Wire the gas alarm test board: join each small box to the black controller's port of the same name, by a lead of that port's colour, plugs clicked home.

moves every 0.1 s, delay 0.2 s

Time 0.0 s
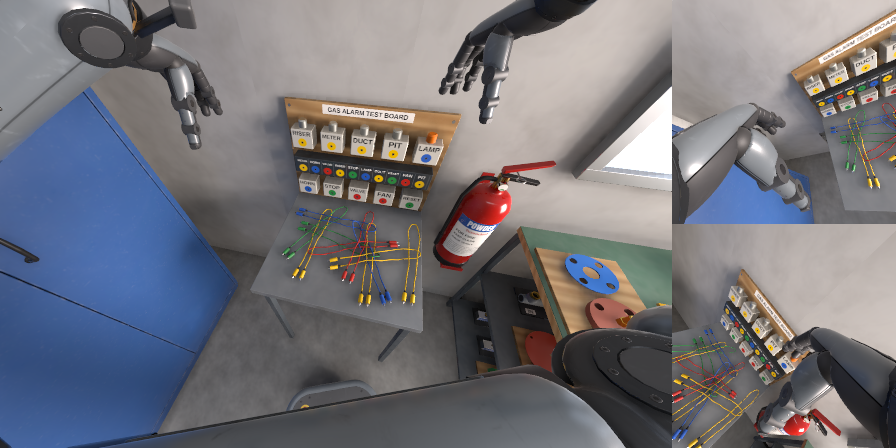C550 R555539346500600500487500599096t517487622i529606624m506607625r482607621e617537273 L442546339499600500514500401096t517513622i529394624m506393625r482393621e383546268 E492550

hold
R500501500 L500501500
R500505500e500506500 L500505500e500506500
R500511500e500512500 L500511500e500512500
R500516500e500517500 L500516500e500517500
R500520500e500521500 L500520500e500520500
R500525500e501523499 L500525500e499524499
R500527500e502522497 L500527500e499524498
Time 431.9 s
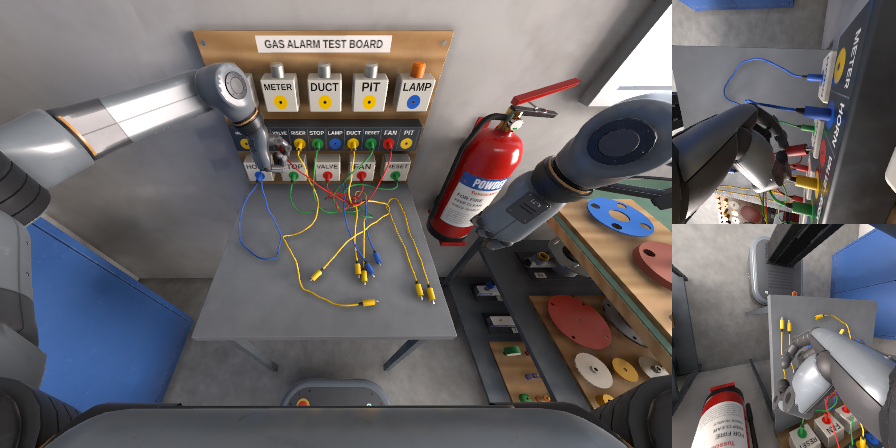C550 R577582315530572563437564457006t517530608i525563609m506544575r487540567e622524227 L468588378566555550535418544000t516462607i524448609m506456570r487460563e400541292 E500550

L500500500
hold
hold
L500500500501501501500
L499499500502502502500
L499499502502501502500
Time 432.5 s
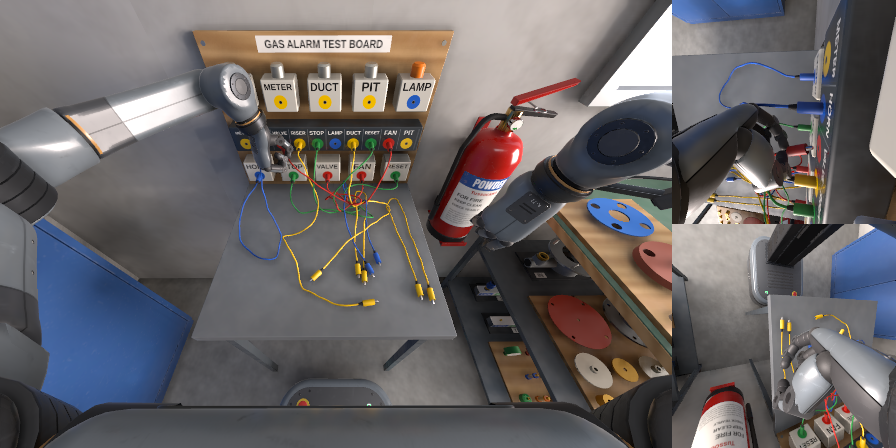C550 R577582315530572563437564457006t517530608i525563609m506544575r487540567e622524227 L469588378567556548538418542000t516462607i524448609m506456570r487460563e400541292 E500550

L500499505
L500499505
L499499504
L497498502501500500500
L496497500502499500500t502495498i500506497
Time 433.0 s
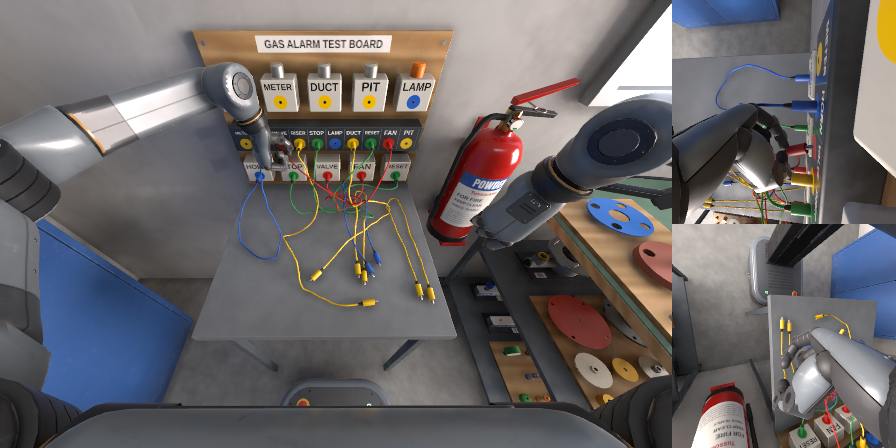C550 R577582315530572563437564457006t517530608i525563609m506544575r487540567e622524227 L468588380567556549541418539000t516462607i524447609m506456570r487460563e401541293 E500550

L495497500502498500500
L494496500503498500500t502494497i499507496m500500499r500499499
L493495500503497500500t502496499i500505498
L492494499503497500500
L492493500503497500500
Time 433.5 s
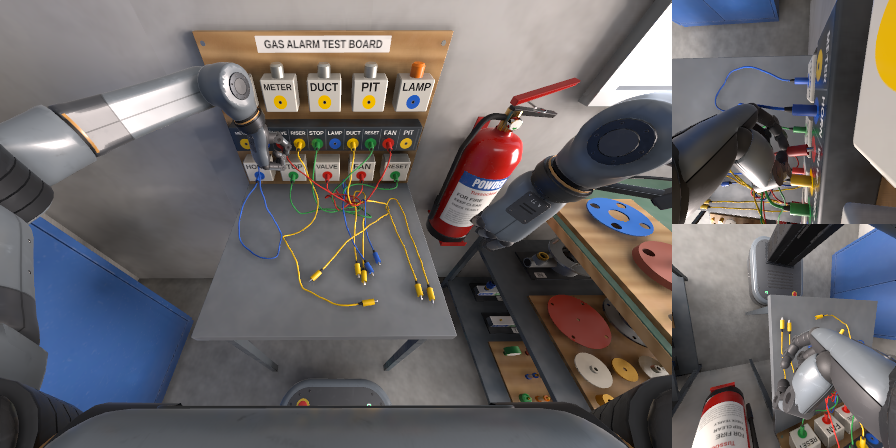C550 R577582315530572563437564457006t517530608i525563609m506544575r487540567e622524227 L467587379566555552540416537000t516462607i524447609m506456570r487459562e399540291 E500550

L492494502503497500500
L494495502503498500500t502495497m500500501r500501501
Lt502494497i499506496
hold
Lt502493496i499508495r500500499
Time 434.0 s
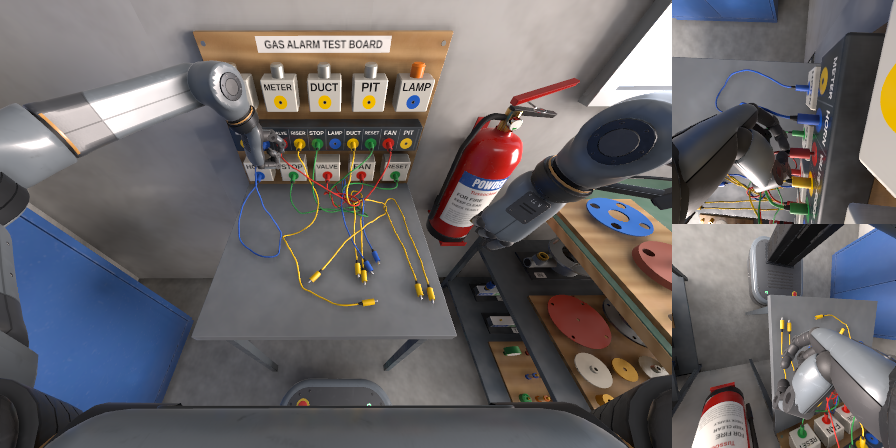C550 R577582315530572563437564457006t517530608i525563609m506544575r487540567e622524227 L464584379563552557539415535000t516462608i524447610m506456569r487459562e396539289 E500550

hold
Lt503492496m500500499r500499499
hold
Lt503491495i499510494m500500498r500499499
L499499503
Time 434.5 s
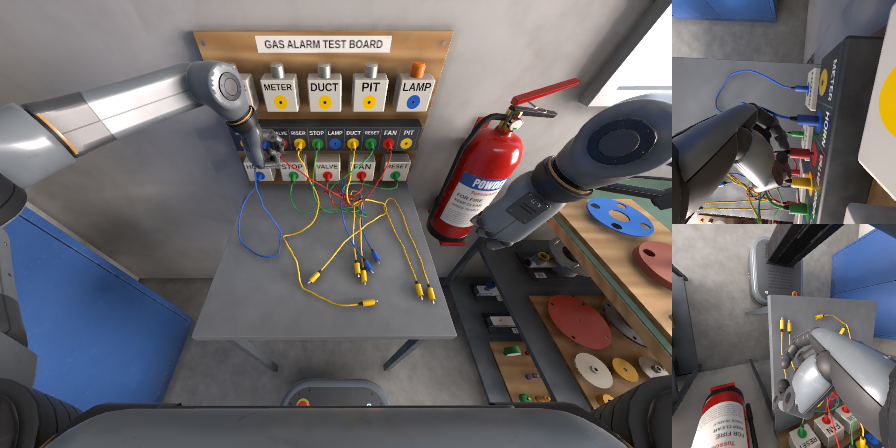C550 R577582315530572563437564457006t517530608i525563609m506544575r487540567e622524227 L464584379563552557539415535000t515462608i524447610m506456570r487459561e396539289 E500550

L498499504t503489494i499511493m500500498r500500499
L498498506
L498498508
L499498509t504488493i499512492m500500499r500500498
L499498510
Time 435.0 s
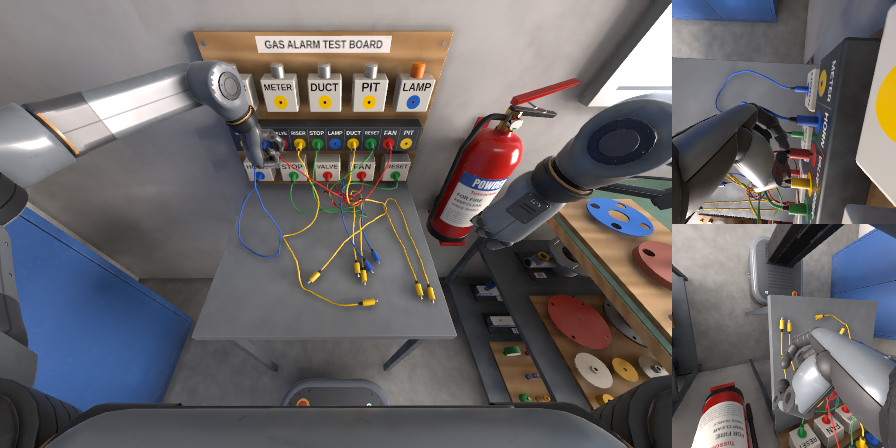C550 R577582315530572563437564457006t517530608i525563609m506544575r487540567e622524227 L463584380563553557539415536000t515462608i524447609m506456567r487458560e397539289 E500550

L500497511t505487493i499513492m500499498r500499498
L501497510
L501497509501500500500t505487493i499514491
L502499509
L502500508t505486492i499516490m500500499r500500499
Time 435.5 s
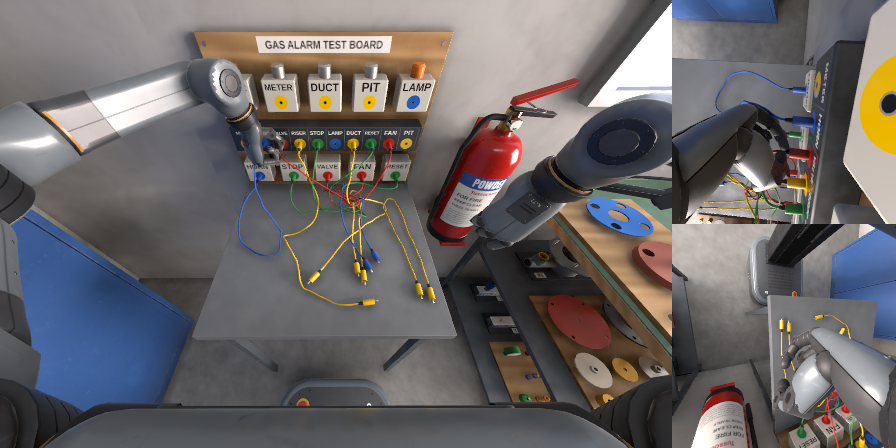C550 R577582315530572563437564457006t517530608i525563609m506544575r487540567e622524228 L463584381563553557539415536000t515461607i524447609m506455565r487458558e398539291 E500550

L500499505
L499499502
L499499500
L500499500
hold
